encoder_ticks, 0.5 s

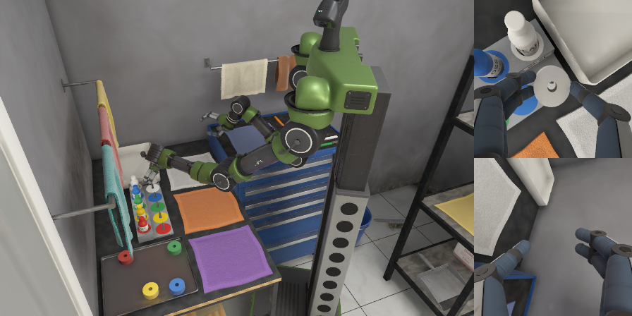R joints 16 -6 135 2 -100 -3, 538 -339 231, 91 -19 -37, 37 -8 93, 60, tips 0 -39 146, 12 38 147, -12 38 147. L joints -19 40 52 41 -65 83, 744 -76 85, 41 -10 -91, -14 -99 4, 43, tips 0 30 146, 12 -30 146, -12 -31 147. Torso joints 713. Base. Camera 134 1126 1104, 14 -81 -58, -99 -17 0
2231,1978,3579,2072,906,2015,60,0,-39,146,12,38,147,-12,38,147,1827,2504,2637,2516,1313,2996,43,0,30,146,12,-30,146,-12,-31,147,713,0,0,2048

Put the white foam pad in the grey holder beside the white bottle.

2231,1978,3579,2072,906,2015,60,0,-39,146,12,38,147,-12,38,147,1825,2519,2594,2526,1336,2974,40,0,28,146,12,-29,146,-12,-30,147,713,0,0,2048
